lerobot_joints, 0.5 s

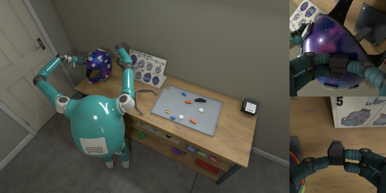R joints 112 29 -92 32 -71 88 -37, 661 -137 967, 0 1 -100, -47 -88 -1, 21, tips 0 -21 130, 12 17 131, -12 17 131. L joints 95 75 -73 76 -35 55 86, 625 205 1073, 29 -77 -56, 33 63 -70, 22, tips 0 21 129, 12 -18 130, -12 -18 130. Torso joints 451. Base. Camera -714 -417 2211, 62 3 -79, -1 -100 -5
{"right_j1.pos": 111.7, "right_j2.pos": 29.3, "right_j3.pos": -91.9, "right_j4.pos": 31.6, "right_j5.pos": -70.8, "right_j6.pos": 87.9, "right_j7.pos": -37.4, "right_grip.pos": 17, "right_thumb_x.pos": 0.0, "right_thumb_y.pos": -21.5, "right_thumb_z.pos": 130.1, "right_index_x.pos": 11.5, "right_index_y.pos": 17.2, "right_index_z.pos": 131.4, "right_middle_x.pos": -11.5, "right_middle_y.pos": 16.8, "right_middle_z.pos": 131.5, "left_j1.pos": 94.6, "left_j2.pos": 75.0, "left_j3.pos": -73.1, "left_j4.pos": 76.5, "left_j5.pos": -35.0, "left_j6.pos": 54.9, "left_j7.pos": 85.6, "left_grip.pos": 17, "left_thumb_x.pos": 0.0, "left_thumb_y.pos": 20.6, "left_thumb_z.pos": 129.4, "left_index_x.pos": 11.5, "left_index_y.pos": -18.3, "left_index_z.pos": 130.4, "left_middle_x.pos": -11.5, "left_middle_y.pos": -18.4, "left_middle_z.pos": 130.2, "t1.pos": 450.8, "forward.pos": 0.0, "left.pos": 0.0, "turn_left.pos": 0.0}

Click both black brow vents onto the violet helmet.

{"right_j1.pos": 111.6, "right_j2.pos": 29.2, "right_j3.pos": -91.9, "right_j4.pos": 31.5, "right_j5.pos": -70.8, "right_j6.pos": 87.9, "right_j7.pos": -37.5, "right_grip.pos": 5, "right_thumb_x.pos": 0.0, "right_thumb_y.pos": -5.7, "right_thumb_z.pos": 119.4, "right_index_x.pos": 11.5, "right_index_y.pos": 6.0, "right_index_z.pos": 126.1, "right_middle_x.pos": -11.5, "right_middle_y.pos": 4.5, "right_middle_z.pos": 125.3, "left_j1.pos": 94.5, "left_j2.pos": 75.2, "left_j3.pos": -73.0, "left_j4.pos": 76.5, "left_j5.pos": -35.0, "left_j6.pos": 55.0, "left_j7.pos": 85.6, "left_grip.pos": 24, "left_thumb_x.pos": 0.0, "left_thumb_y.pos": 25.6, "left_thumb_z.pos": 129.8, "left_index_x.pos": 11.5, "left_index_y.pos": -23.3, "left_index_z.pos": 131.0, "left_middle_x.pos": -11.5, "left_middle_y.pos": -23.4, "left_middle_z.pos": 130.8, "t1.pos": 451.0, "forward.pos": 0.0, "left.pos": 0.1, "turn_left.pos": 0.0}
